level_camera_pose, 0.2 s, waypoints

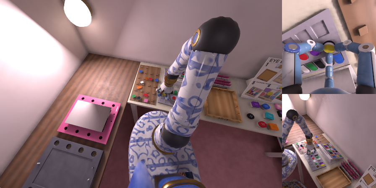R 180 702 388, 0 100 1, -30 -1 95, 22, tips 0 -21 132, 19 11 132, -12 7 132. Base. Camera 720, 0 87 49, 100 0 0
R545675347500600501470499595022t500500500i500500500m500500500 B500500500

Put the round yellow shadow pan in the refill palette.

R545677347500600501470499595007t500503498i496497497m503498497 B500500501
